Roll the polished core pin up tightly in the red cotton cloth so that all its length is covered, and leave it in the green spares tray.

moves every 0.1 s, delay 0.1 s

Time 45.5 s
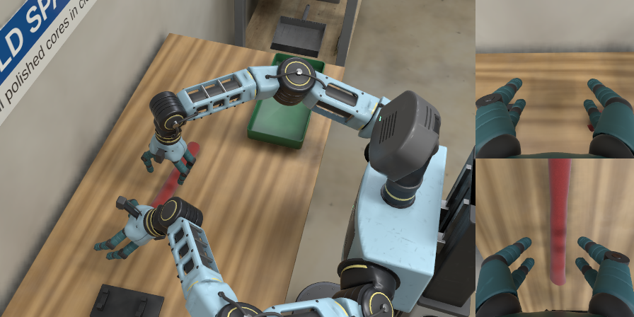C552 R454772453490599503592511463067t518458631i519542631m481542631r481459631e531722480 L430767405426563524531500595096t519556631i519444631m481444631r481556631e500714323

R503522503500501499500
R503529503t500505500m500495500r500505500
R503529503t500505500i500495500m500495500r500505500
R503524502500500499500t500505500i500495500m500495500r500505500
R503519502500500499500t500505500i500495500m500495500r500505500
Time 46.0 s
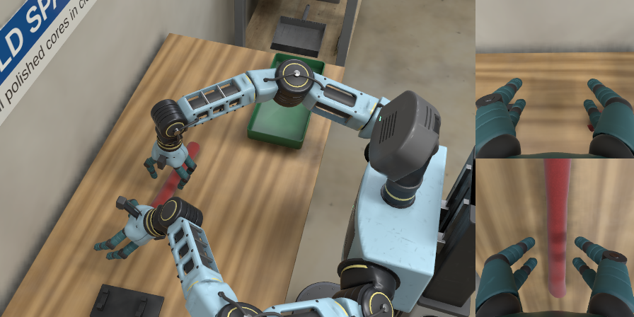C552 R455781454491600504592510462054t518465631i519536631m481536631r481465631e531726482 L429767405427564524531500595096t519556631i519444631m481444631r481556631e500714323

R503515502t500505500i500495500m500495500r500505500
R502511501t500505500i500495500m500495500r500505500
R502507501t500505500i500495500m500495500r500505500
Rt500505500i500495500m500495500r500505500
Rt500505500i500495500m500495500r500505500
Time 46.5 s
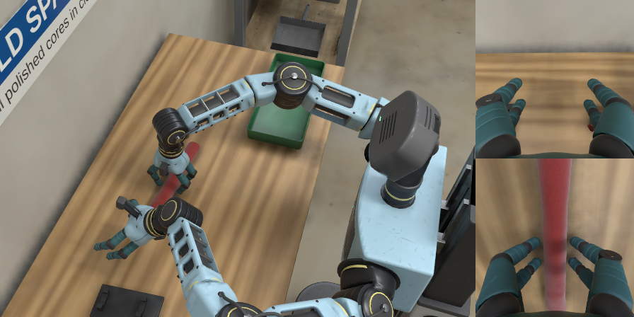C552 R455787454492600504592509462040t518473631i519529631m481529631r481471631e530728482 L430767405426563524531500595096t519556631i519444631m481444631r481556631e500714323

Rt500505500i500494500m500495500r500505500
Rt500505500i500494500m500495500r500505500
Rt500505500i500494500m500495500r500505500
Rt500505500i500494500m500495500r500505500
Rt500506500i500494500m500495500r500505500
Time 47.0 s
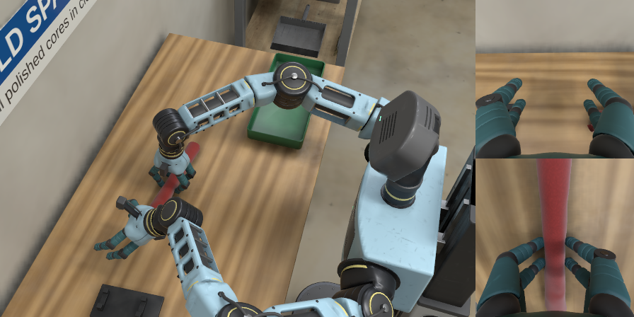C552 R455787454492600504592509462026t518480631i519522632m481522631r481479631e530728482 L430767405426563524531500595096t519556631i519444631m481444631r481556631e500714323

Ri500493500m500494500r500506500
Rt500501499i500493499m500494499
Rt500501499i500497499m500493499r500507499
Rt500508498i500490497m500491497r500509497
Rt500517494i500477490m500478491r500523490
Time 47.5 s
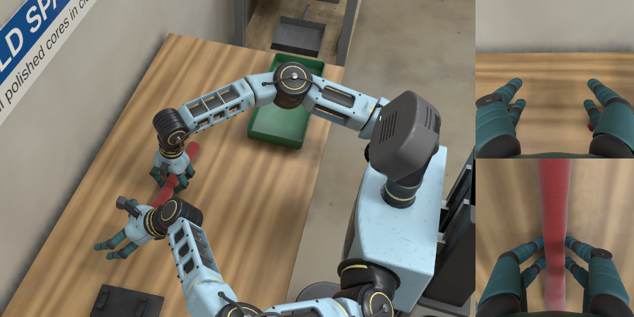C552 R455787454492600504592509462025t518479632i519520632m481520632r481479632e530728482 L430767405426563524531500595096t519556631i519444631m481444631r481556631e500714323

Rt500525489i500465482m500466483r500534482
Rt500527487i500462478m500463479r500537479
hold
R501491500
R501479500
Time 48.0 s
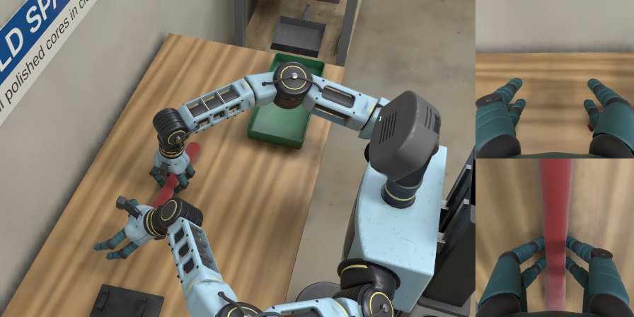C552 R455787454492600503592509462023t518481631i519520632m481520632r481481631e530728482 L430767405426563524531500595096t519556631i519444631m481444631r481556631e500714323

R504463504
R510451509500500500500 L502498500
R521454520
R532467532499499499500
R541482542499498499500
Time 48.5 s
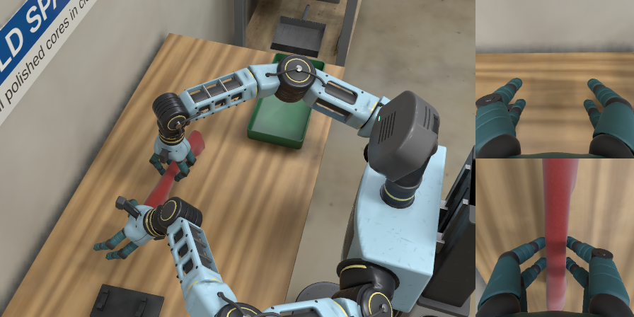C552 R459773458492600504592508462023t518482631i519521632m481520632r481481631e535721488 L429767405426563524531500595096t519556631i519444631m481444631r481556631e500714323

R545491547499498498500
R546496548499498498500
R547495548e541498543
R547496547499498498500e542500539
R547496547499498498500e544503536
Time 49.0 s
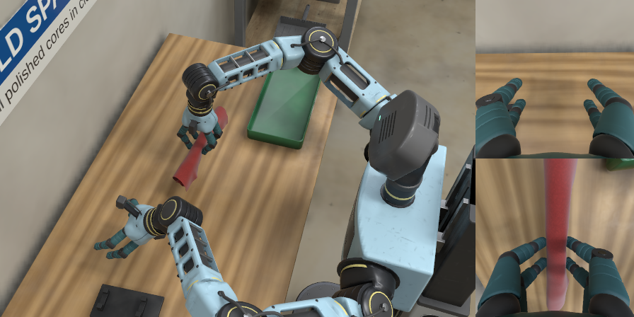C552 R477770477494600502593507465023t518481631i519521632m481520632r481481631e553719509 L429767405427564524531500595096t519556631i519444631m481444631r481556631e500714323

R546498547499498497500e544507532
R546498547e545510529
R545498547500498497500e545512525
R545498547e545514522
R546498547500498498500e545515518
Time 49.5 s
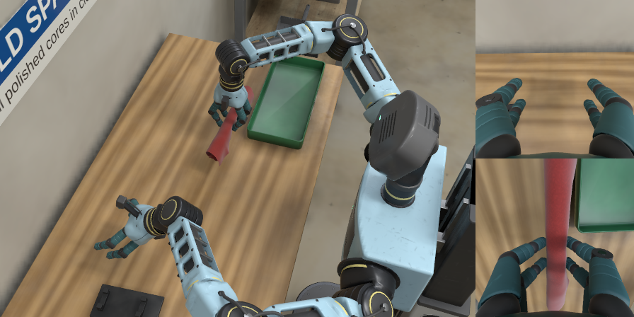C552 R496770497496600501594504467023t518481631i519521632m481520632r481481631e573724522 L430767405427564524531500595096t519556631i519444631m481444631r481556631e500714323

R546498547500498498500e545516515
R546498546499498498500e544519512
R546498546499498497500e542520509
R544498545e538520506
R542498543500499498500e534518503
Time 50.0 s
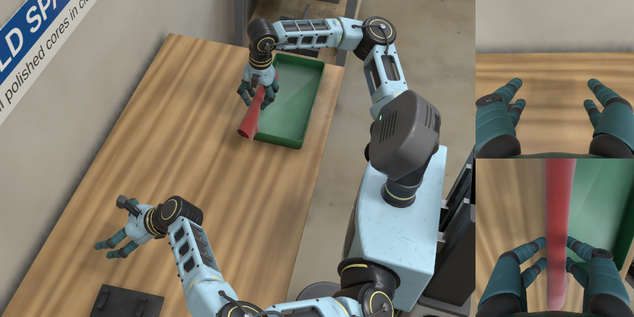C552 R515771517498600500595502470023t518481631i519521632m481520632r481481631e593732527 L430767405427564524531500595096t519556631i519444631m481444631r481556631e500714323

R537497537500499498500
R530497530
R520497520501499498500
hold
hold
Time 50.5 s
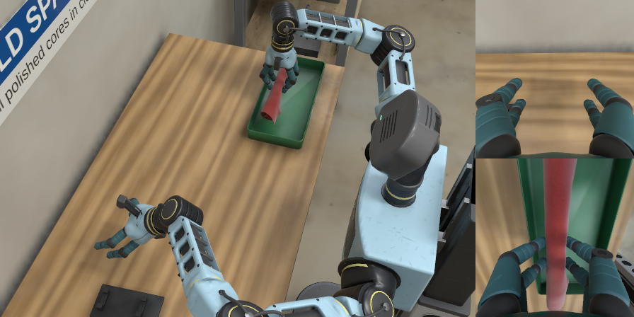C552 R528771531500600499596500471023t518481631i519521632m481520632r481481631e602737527 L430767405426563524531500595096t519556631i519444631m481444631r481556631e500714323

hold
R501497499500500500500
hold
hold
hold
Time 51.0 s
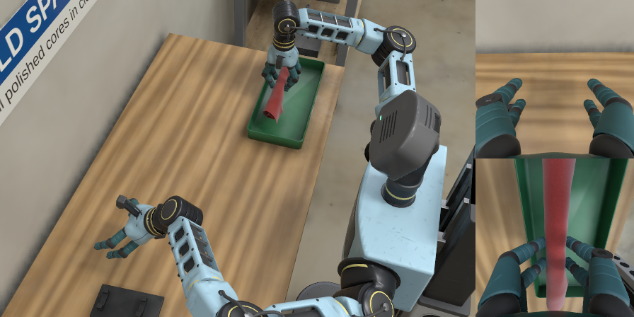C552 R529771532500600500596499472023t518481631i519521632m481520632r481481631e602737527 L430767405426564524531500595096t519556631i519444631m481444631r481556631e500714323

R500498498
R500507498
R501518497
R504526496
R508527495500500501500
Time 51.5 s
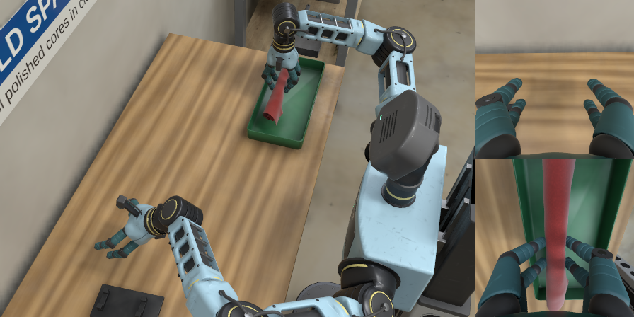C552 R529775532501600500596499472023t518481631i519521632m481520632r481481631e603739527 L430767405426564524531500595096t519556631i519444631m481444631r481556631e500714323

R511521495
R512516494
R511510495
R510507496
R508505497
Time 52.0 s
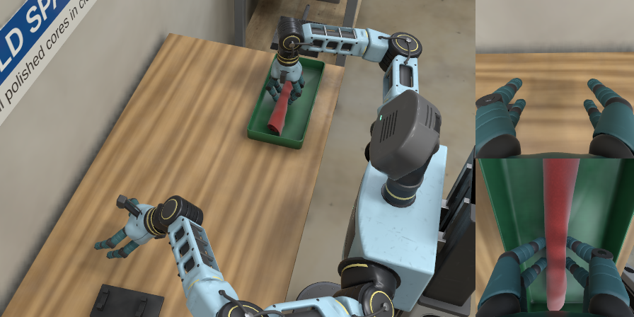C552 R533784530500600500596500472023t519481631i519521632m481521632r481481631e609743526 L430767405426564524531500595096t519556631i519444631m481444631r481556631e500714323

R506503497
R504501497
hold
hold
hold
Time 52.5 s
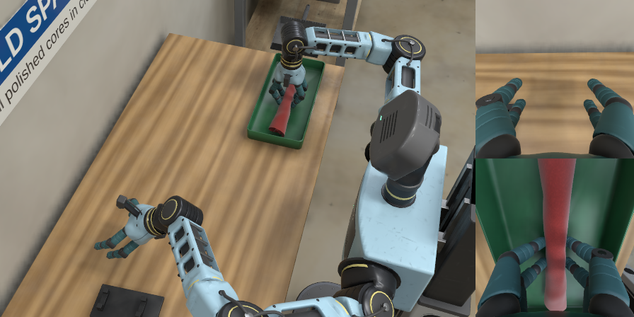C552 R534786529500600499596500472023t519481631i519521632m481521632r481481631e610744526 L430767405426564524531500595096t519556631i519444631m481444631r481556631e500714323

R501498499t500525488
R501499499501500500500t500518492i500470486m500471486r500527487
R501498499t500501498i500492496m500492496r500506497
R501497499t500488500i500509499m500510499r500489500
R500490499t500486500i500513499m500513499r500486500
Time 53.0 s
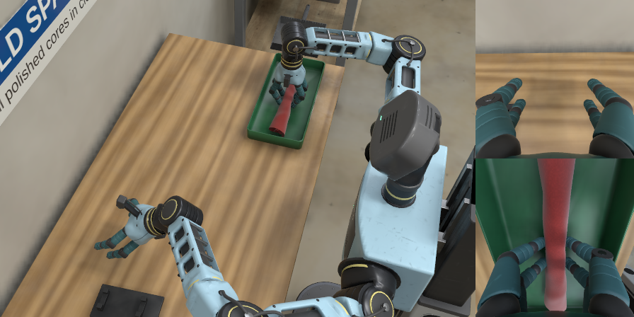C552 R535786529500600500596500472025t519479631i519520632m481521631r481480631e610744526 L430767405426564524531500595096t519556631i519444631m481444631r481556631e500714323

R500483499t500487501i500515500m500515500r500485500
R500474499t500494500i500508500m500507500r500492500
R498467500t500499500i500503500r500498500
R494458501
R488452502i500499500
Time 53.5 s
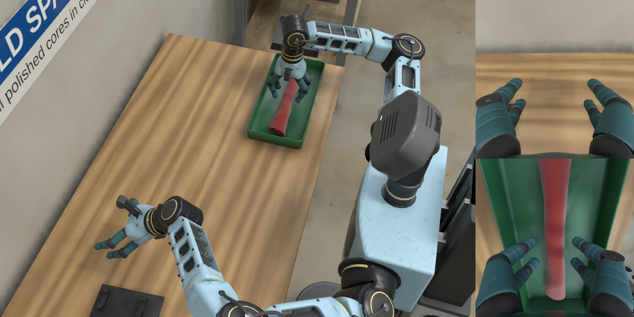C552 R534777530500600500596500472051t519466631i519534631m481534631r481466631e607741527 L430767405426563524531500595096t519556631i519444631m481444631r481556631e500714323

R483448504
R481450504e471471500
R486464503e479477499
R493480501e489487499
hold
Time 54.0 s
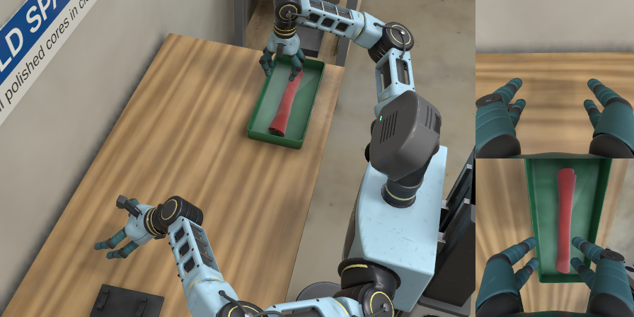C552 R528758532500600500596500472050t519467631i519533631m481534631r481467631e598732527 L430767405426564524531500595096t519556631i519444631m481444631r481556631e500714323

hold
hold
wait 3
R500499498
hold
hold
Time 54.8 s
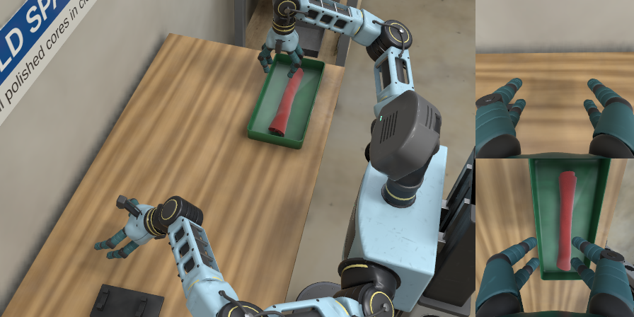C552 R527757532500600500596500472050t519467631i519533631m481534631r481467631e598732527 L430767405426563524531500595096t519556631i519444631m481444631r481556631e500714323

hold
hold
hold
hold
hold
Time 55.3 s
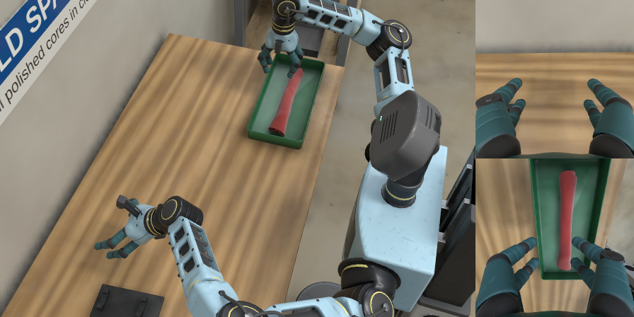C552 R527757531500600500596500472050t519467631i519533631m481534631r481467631e598732527 L430767405426563524531500595096t519556631i519444631m481444631r481556631e500714323

hold
hold
hold
hold
hold
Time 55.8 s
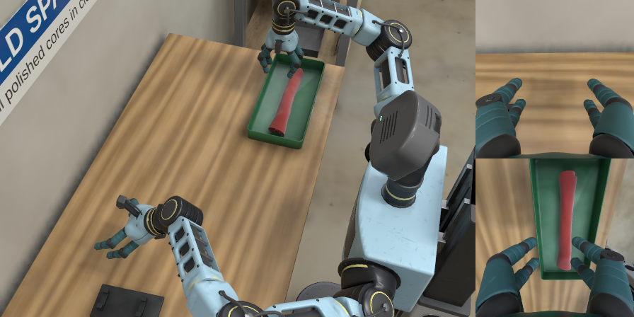C552 R527757531500600500596500472050t519467631i519533631m481534631r481467631e598732527 L430767405426563524531500595096t519556631i519444631m481444631r481556631e500714323

done
